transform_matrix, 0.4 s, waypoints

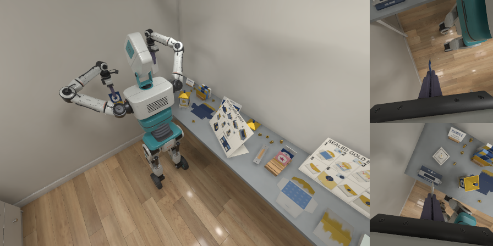R 482 -294 1233, 0 0 -100, -95 -33 0, 2. L 346 188 1147, 0 0 -100, -99 14 0, 2. Base. Camera -874 357 1909, 56 -41 -72, -61 -79 -3
right matrix: 0.326 -0.945 0.002 0.482 -0.945 -0.326 -0.003 -0.294 0.004 -0.001 -1.000 1.233; gripper: 0.002
left matrix: -0.138 -0.990 0.000 0.346 -0.990 0.138 0.004 0.188 -0.004 0.000 -1.000 1.147; gripper: 0.002
base: 0.000 0.000 0.000

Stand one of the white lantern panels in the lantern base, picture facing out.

right matrix: 0.326 -0.945 0.003 0.481 -0.945 -0.326 -0.003 -0.294 0.004 -0.002 -1.000 1.234; gripper: 0.000
left matrix: -0.138 -0.990 0.001 0.346 -0.990 0.138 0.004 0.188 -0.004 -0.001 -1.000 1.148; gripper: 0.000
base: 0.054 0.000 0.000
